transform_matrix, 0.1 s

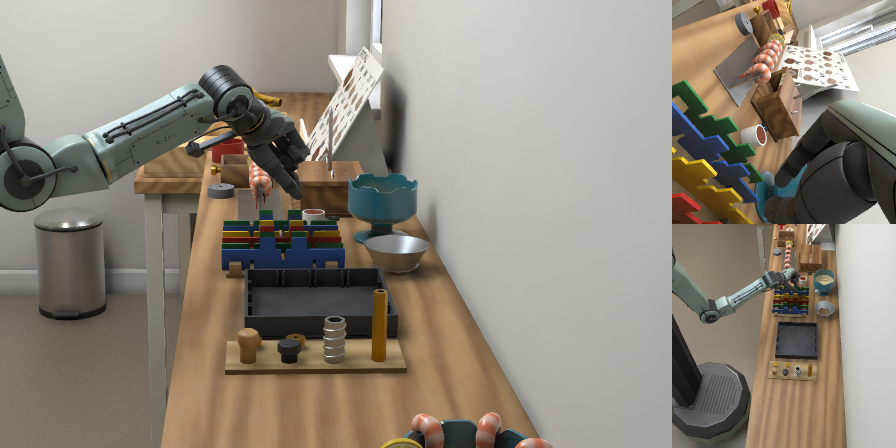R 566 377 127, 52 14 -84, -1 99 16, 4, tips 20 40 148, 21 72 151, 8 53 90, -14 48 80. Camera 660 -1510 591, -1 96 -27, 100 2 2
matrix: -0.853 -0.010 0.522 0.566 0.073 0.988 0.137 0.377 -0.517 0.155 -0.842 0.127; gripper: 0.004; thumb: 0.020 0.040 0.148; index: 0.021 0.072 0.151; middle: 0.008 0.053 0.090; ring: -0.014 0.048 0.080

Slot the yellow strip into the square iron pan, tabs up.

matrix: -0.853 -0.011 0.521 0.566 0.073 0.988 0.139 0.377 -0.516 0.156 -0.842 0.126; thumb: 0.020 0.040 0.149; index: 0.021 0.072 0.150
